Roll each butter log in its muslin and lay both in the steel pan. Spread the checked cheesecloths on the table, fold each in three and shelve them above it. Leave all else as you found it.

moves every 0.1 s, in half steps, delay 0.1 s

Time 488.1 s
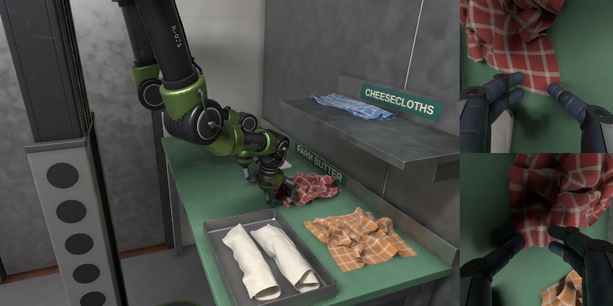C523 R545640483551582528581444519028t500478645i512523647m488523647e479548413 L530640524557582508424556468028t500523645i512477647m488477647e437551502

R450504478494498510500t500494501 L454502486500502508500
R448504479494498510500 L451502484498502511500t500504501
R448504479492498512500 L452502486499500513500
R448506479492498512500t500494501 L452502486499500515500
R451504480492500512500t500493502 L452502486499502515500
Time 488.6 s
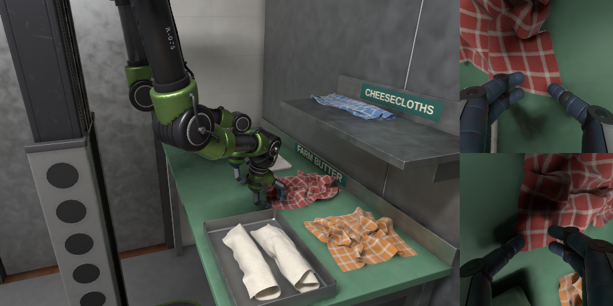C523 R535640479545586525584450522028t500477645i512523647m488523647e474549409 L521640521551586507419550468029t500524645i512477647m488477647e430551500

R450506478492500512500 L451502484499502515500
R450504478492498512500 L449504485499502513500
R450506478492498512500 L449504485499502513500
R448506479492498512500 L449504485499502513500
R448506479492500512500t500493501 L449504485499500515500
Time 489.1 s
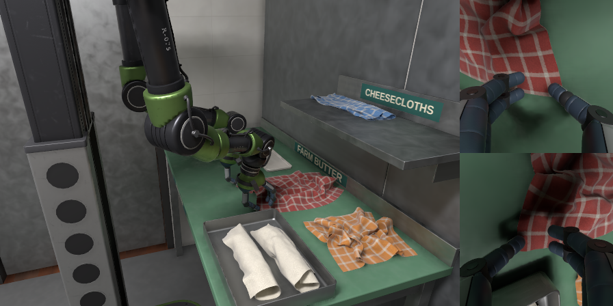C523 R525641475537591520588459525029t500477646i512523647m488523647e470550406 L511641519542591505415542469029t500524645i512477647m488477647e425551499

R448506479492500512500 L449504485499500515500t500504502
R450506478492498512500 L449504485499500515500
R450506478493498514500 L449504485499502515500
R450506478493498514500 L449504485499502515500
R452506480494500512500 L452504486499502515500
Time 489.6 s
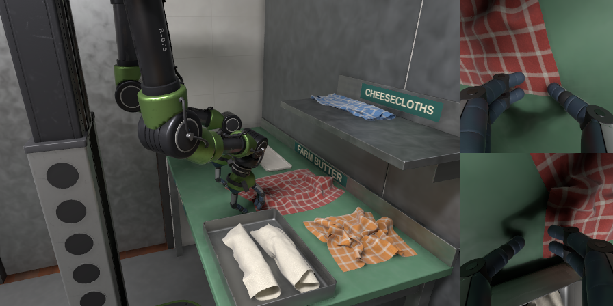C523 R514641472529594516591468528029t500476645i512523647m488523647e468551403 L500641516533594505411532469029t500523646i512477647m488477647e421551498

R461504482494500510500 L459504489498500511500t500505501
R470504486495500507500 L472504492498500509500
L483502496499500504500
R491504496t500494502
hold
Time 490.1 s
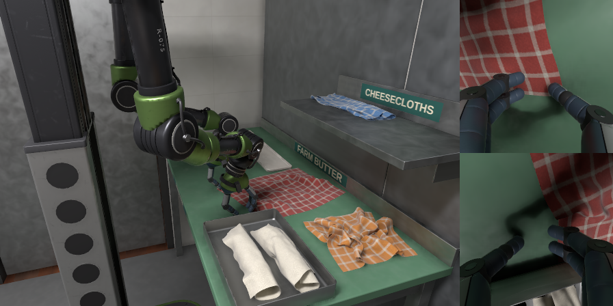C523 R508641469523596513592474528030t500476645i512523647m488523647e466551401 L494641514526596503409526469029t500524646i512477647m488477647e418551497

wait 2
R498502498500500502500 L498504498498498502500
R500498498t500498501i500499500m500499500 L498504498499498506500t500503501i500501500m500501500
R502494500499500504500 L498504498498494511500
R506490501497500507500t500501500 L498506498497492515500t500501500i500502500
R509488502497498507500 L498506498498492517500t500501500i500501500
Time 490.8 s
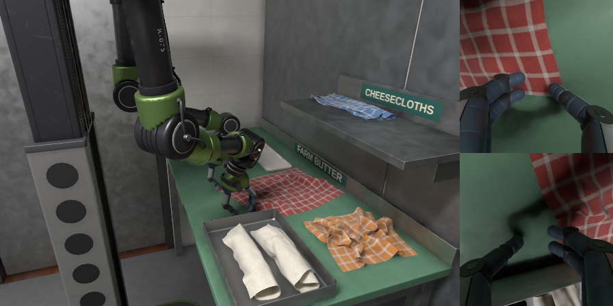C523 R508641469521597512593476529030t500475646i512522647m488522647e466551401 L494642514522597503408522467028t500524646i512478647m488478647e420551497

R508486500497498507500t500503499 L498506498496492517500t500499500i500501500m500501500
R506486501497500507500i500499500m500499500 L498504500496492517500
R506484501498500509500 L498504500496490517500i500501500
R507484503498500509500t500505498i500497499m500497499 L498504500498490517500
R508486500498500509500t500501500i500499500m500499500 L498504498498492517500
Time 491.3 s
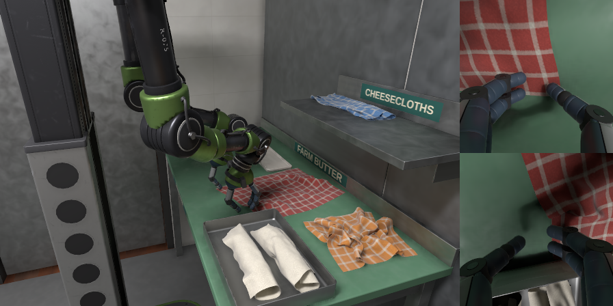C523 R510638470516598511594482530026t500477645i512521647m488521646e469551404 L493642514509600501409509460025t500521645i512479647m488479647e427551499

R506488501497500507500 L500504500497494515500
R504492501 L498502498499494513500
R502494502 L498502500
hold
hold
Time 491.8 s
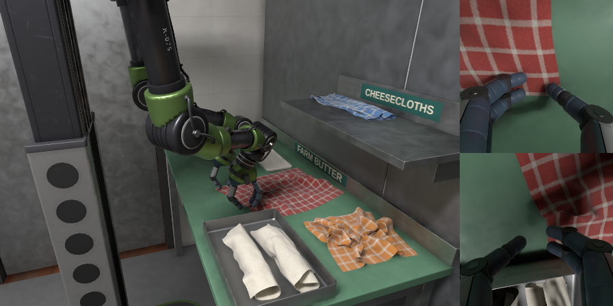C523 R512636470512599510594486530025t500478645i512521647m488521646e471550406 L493643514500600501410500456025t500521645i512479647m488479647e433551501

Lt500502501
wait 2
Lt500498499i500503499m500502499
Lt500492497i500507498m500507498
Lt500487495i500510497m500510497
L500500498t500488496i500509497m500509497
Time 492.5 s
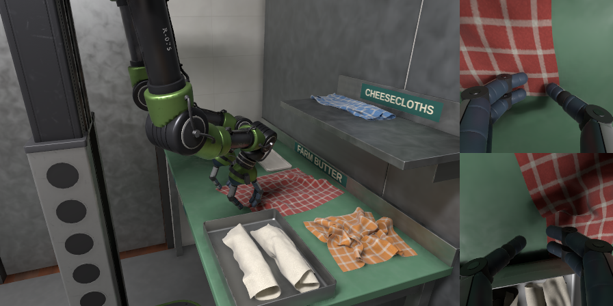C523 R512636470512599510594486530025t500478645i512521647m488521646e471550406 L493643514500600501410500456020t500519645i512482646m488481646e433551501

Lt500505503i500497502m500497502
Lt500507503i500496502m500496502
Lt500507503
Lt500500501i500500501m500500501
Lt500491497i500506498m500506498
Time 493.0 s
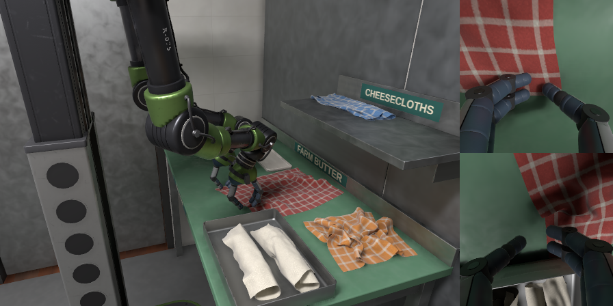C523 R512636470512599510594486530025t500478645i512521647m488521646e471550406 L493643514500600501410500456014t500516644i512485646m488485646e433551501

Lt500484494i500512496m500512496
Lt500484493i500513495m500513495
Lt500492497i500508498m500508498
Lt500510506i500494504m500494504
hold
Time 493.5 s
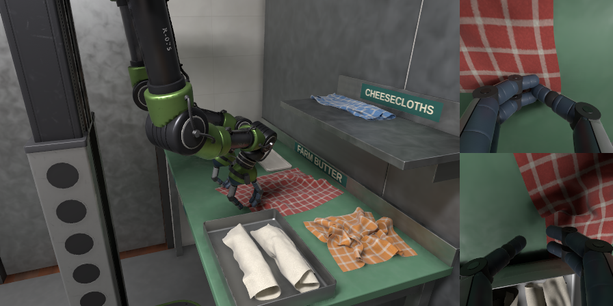C523 R512636470512599510594486530025t500478645i512521647m488521646e471550406 L493643514500600501410500456000t500503640i512495643m488495643e433551501

Lt500507504i500496502m500495502
Lt500498500i500502500m500502500
Lt500493497i500505498m500505498
Li500505498
Lt500490496i500508497m500508497
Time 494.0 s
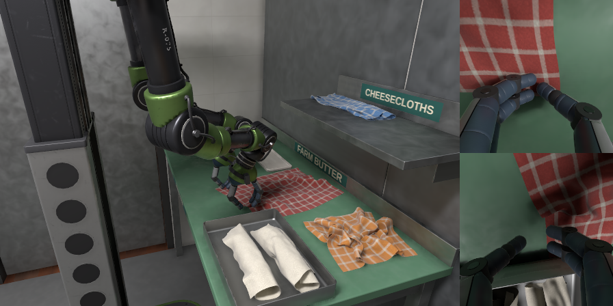C523 R512636470512599510594486530025t500478645i512521647m488521646e471550406 L493643514500600501410500456000t500508644i512492646m488492646e433551501

Lt500487493i500512495m500512495
Lt500504503i500499502m500498502
Lt500502504i500500503m500499503
Li500500502m500500502
Lt500496499i500504499m500504499
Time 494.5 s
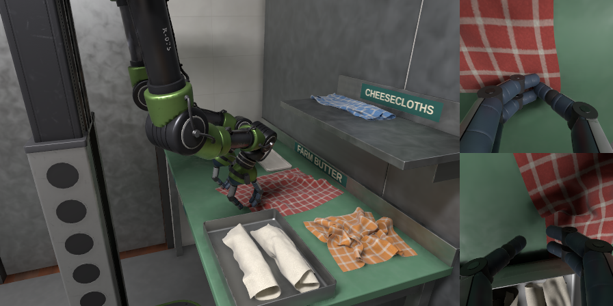C523 R512636470512599510594486530025t500478645i512521647m488521646e471550406 L493643514500600501410500456000t500505645i512496646m488494646e433551501

Lt500487493i500512495m500512495
Lt500481488i500517491m500517492
Li500516492
Lt500483490m500514493
Lt500484491
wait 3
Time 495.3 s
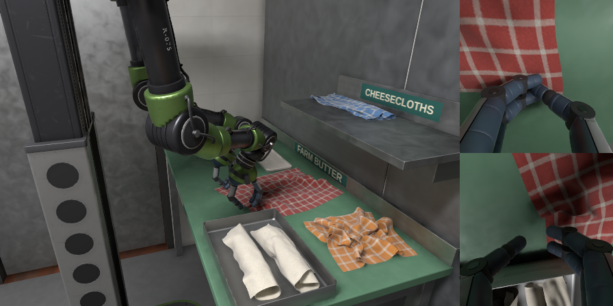C523 R512636470512599510594486530025t500478645i512521647m488521646e471550406 L493643514500600501410500456000t500501643i512498645m488498645e433551501

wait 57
L497498503
R502498500498500500500 L494498510
R504498501 L491500516
R504498501496500501500t500499500i500501500m500501500 L488500521
R504500501 L487500523
R504500501497500503500 L487500525
